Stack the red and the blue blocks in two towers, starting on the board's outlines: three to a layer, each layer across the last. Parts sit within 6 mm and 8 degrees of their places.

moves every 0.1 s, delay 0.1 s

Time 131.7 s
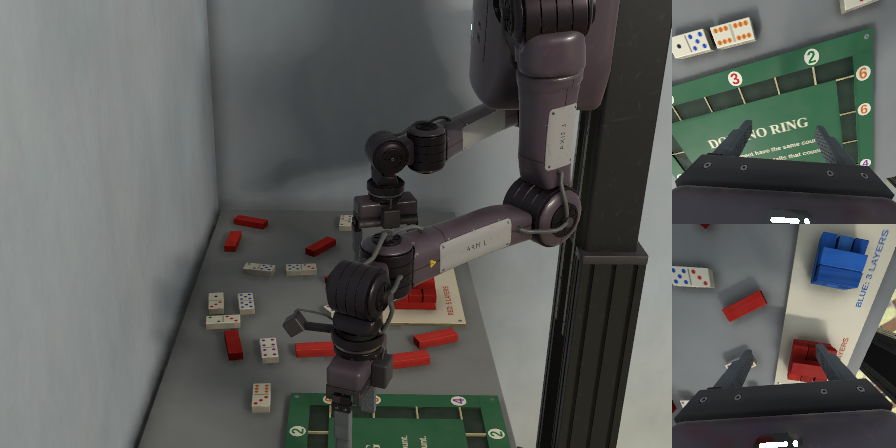C524 R518682621501600500595500530090e593620668 L506682491500600500536500593090e576623546

R462512526500480501500
R472517520500485500500
R482519513500490500500
R492513507500495501500
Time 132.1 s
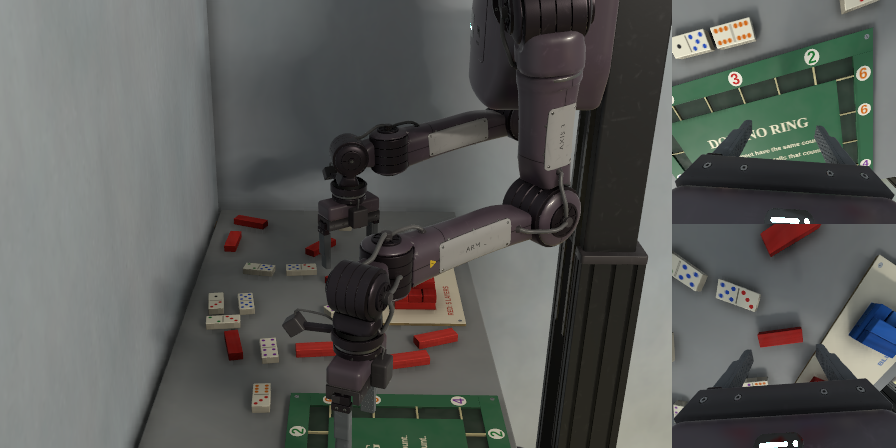C524 R505688630501600500586499550090e590622660 L506682491500600500536500593090e576623546

R498505503
hold
hold
hold
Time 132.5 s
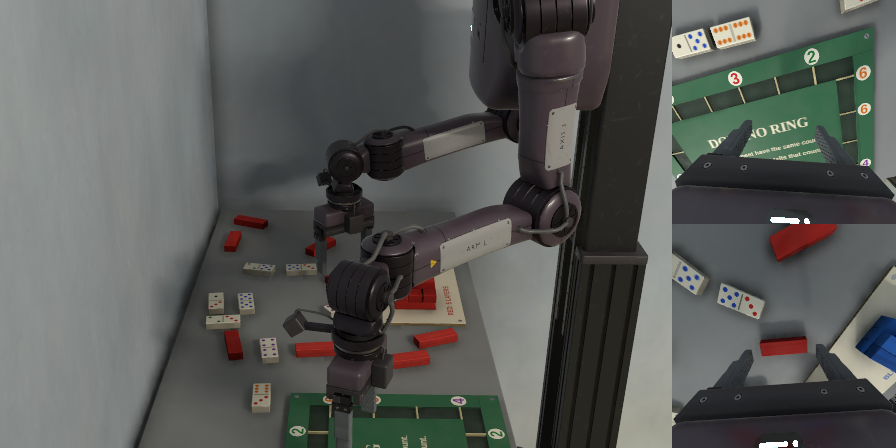C524 R504691631500600500585500553090e589622659 L506682491500600500536500593090e576623546

R500503500
R501507500501499500500
R501510500
R501511501
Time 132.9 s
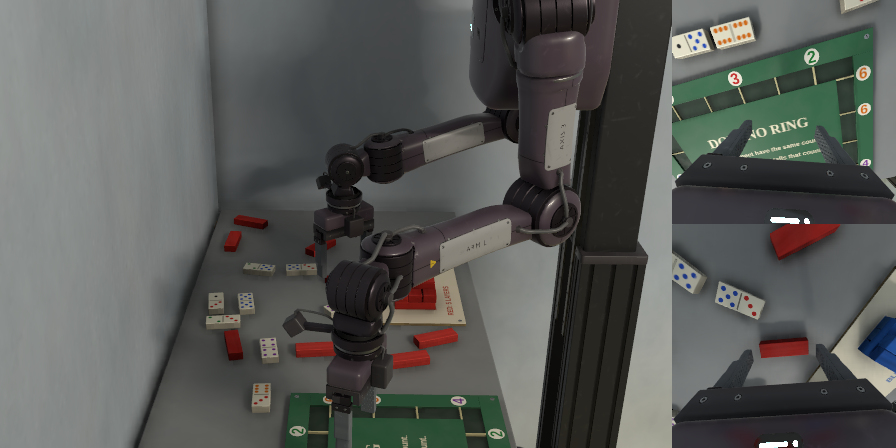C524 R504693631500600500584499554090e588622659 L506682491500600500536500593090e576623546

R501510501
R501508500499500500483
R501505500
R501502500500500500460
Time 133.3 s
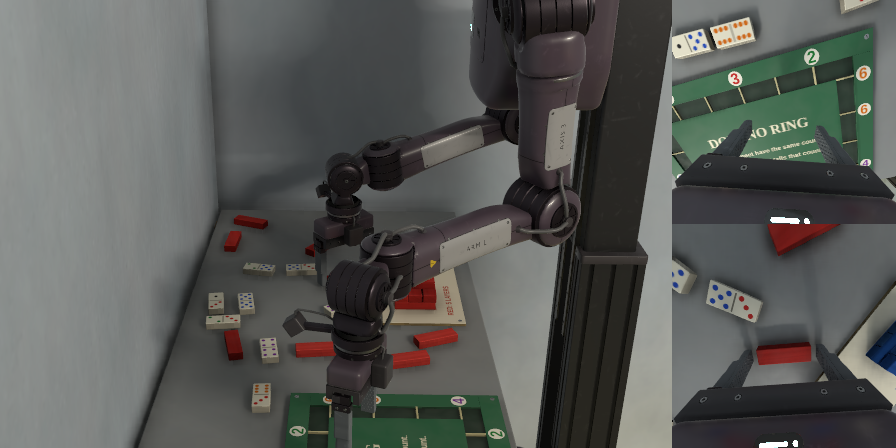C524 R504697631500600500584500553090e588622657 L506682491500600500536500593090e576623546

R501501501500500500460
R501500501500500501460
R501500501500500501490
R501499501500500500490
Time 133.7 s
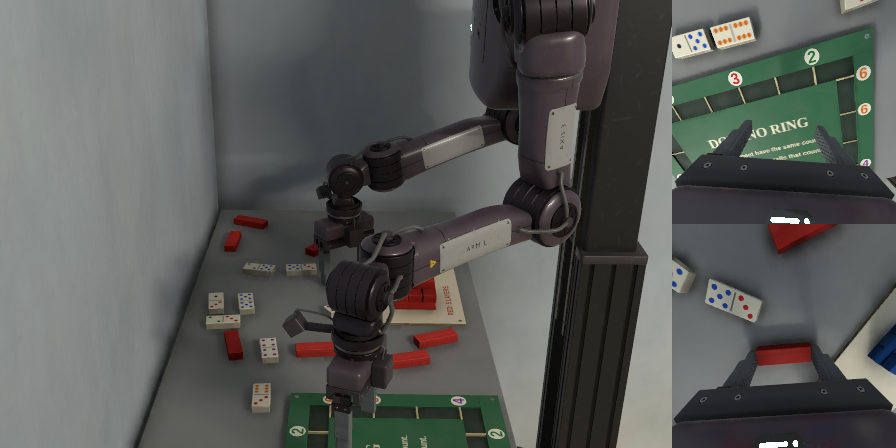C524 R504697631500600500584500553074e588622657 L506682491500600500536500593090e576623546

R501495501500500500490
R502488500500501500500
R505478497500502500500
R509469493500504500500
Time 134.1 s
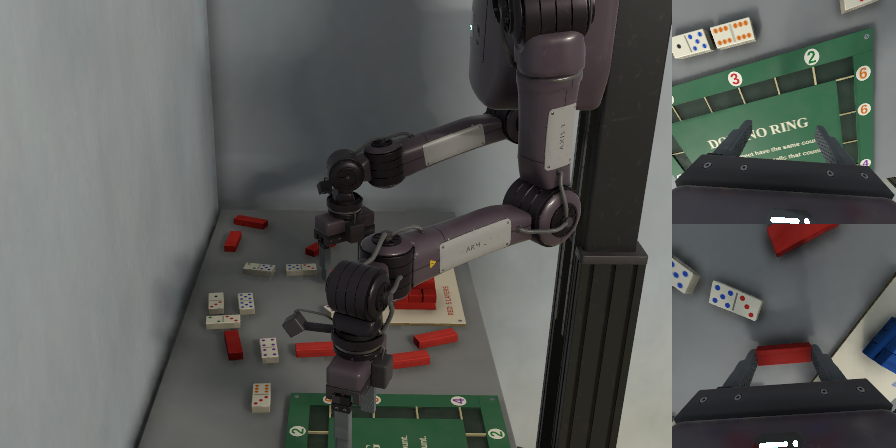C524 R505692630500600500585500552074e589622659 L506682491500600500536500593090e576623546

R519471485500509500500
R527478476500514500500
R534487470500518500500
R537494468500519500500
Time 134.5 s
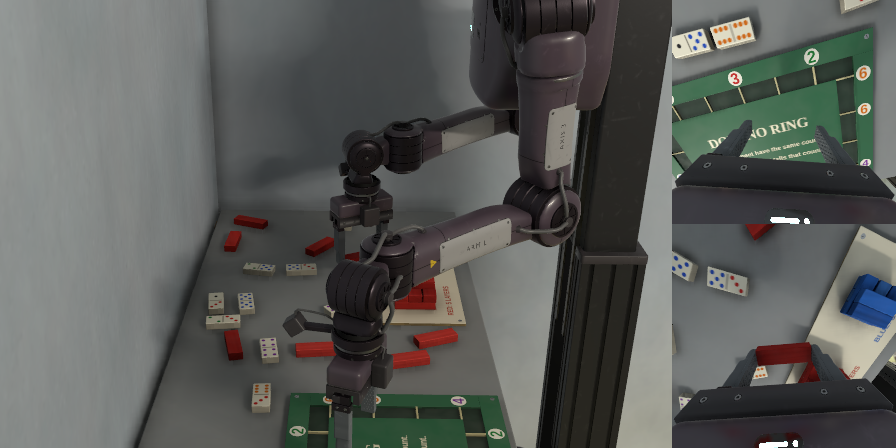C524 R515682620500600500594500534074e590621668 L506682491500600500536500593090e576623546

R539498467500520500500
R538501467499520499500
R534501471499517499500
R528501477500513500500
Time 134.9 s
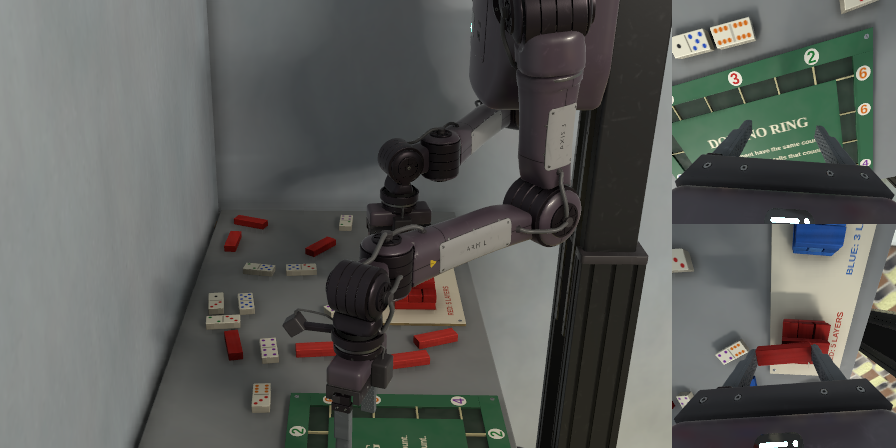C524 R530682607500600500600500508074e587620673 L506682491500600500536500593090e576623546

R517501487500508500500
R508500494499504500500
hold
R502499500
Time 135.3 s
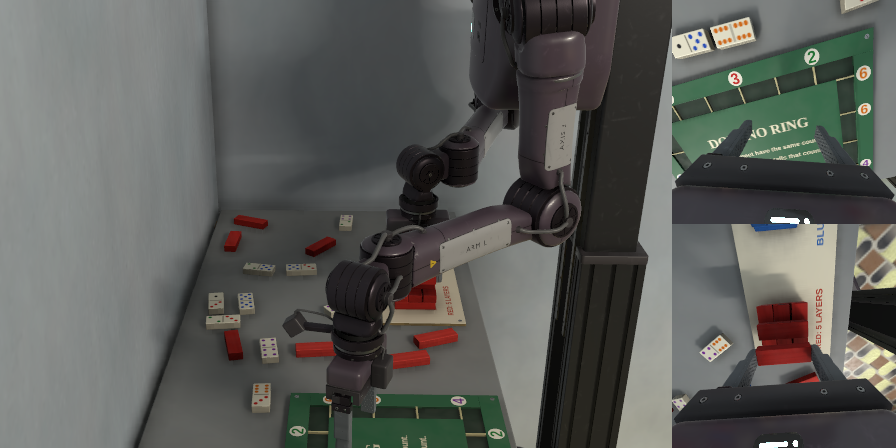C524 R536683601500600500600500497074e583621673 L506682491500600500536500593090e576623546

hold
hold
R500503500
R500506500
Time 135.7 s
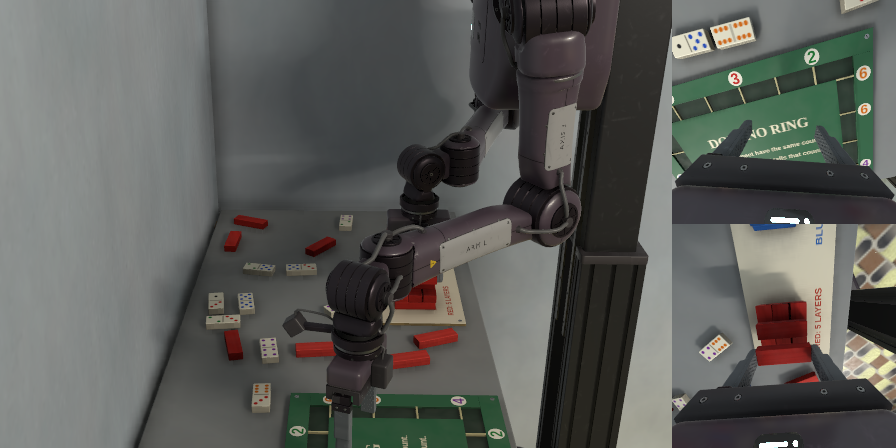C524 R536683601500600500600500497074e584621673 L506682491500600500536500593090e576623546

R501509501
R501510502
R501509502
R502507503
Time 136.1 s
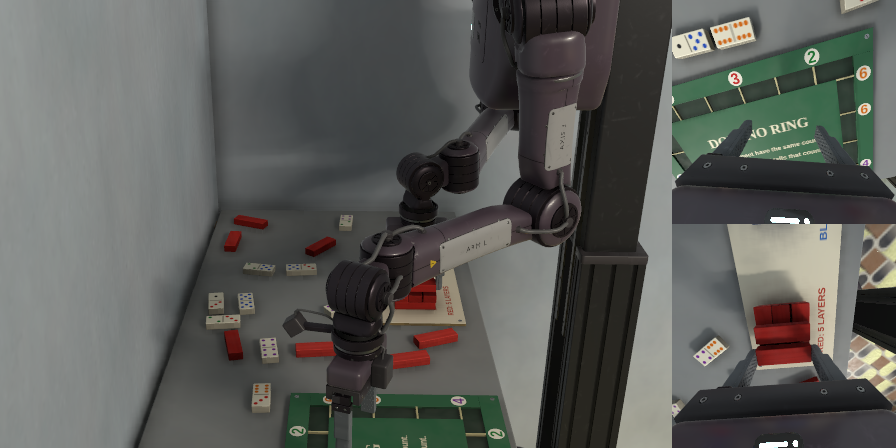C524 R536687601500600500600500497074e587621670 L506682491500600500536500593090e576623546

R501504503
R501502502500500500516
hold
hold
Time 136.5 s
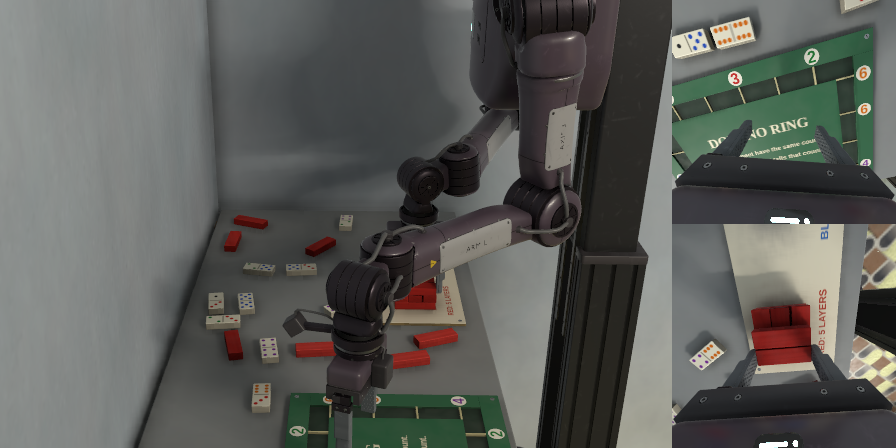C524 R536689602500600500600500497074e589621670 L506682491500600500536500593090e576623546

hold
hold
hold
R500499500
R500496500
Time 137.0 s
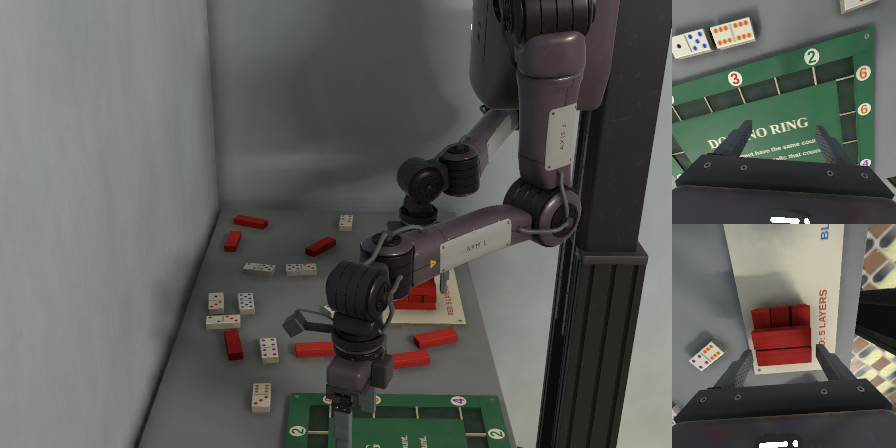C524 R536689602500600500600500497090e589621670 L506682491500600500536500593090e576623546

R501493501
R500489502
R498486505
R490488513500502500500
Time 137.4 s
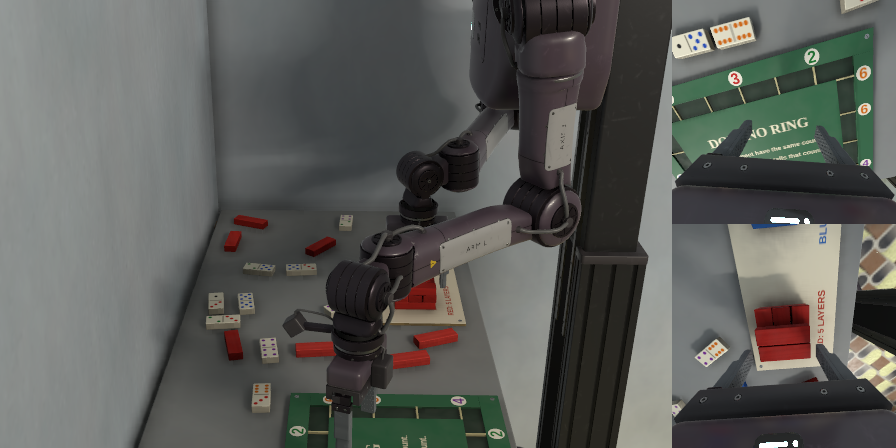C524 R535684603500600500600500497090e586621673 L506682491500600500536500593090e576623546

R481494522500503500500
R471497533500504500500
R463498542500505500500
R459500547500505500500
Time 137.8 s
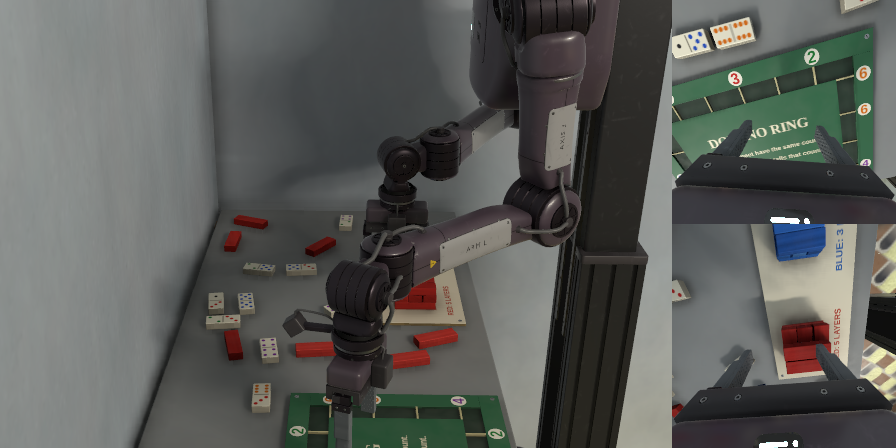C524 R523682617500600500600500491090e591620671 L506682491500600500536500593090e576623546

R458502549501505500500
R458504549501506501500
R457504549500506501500
R457505549500505500500
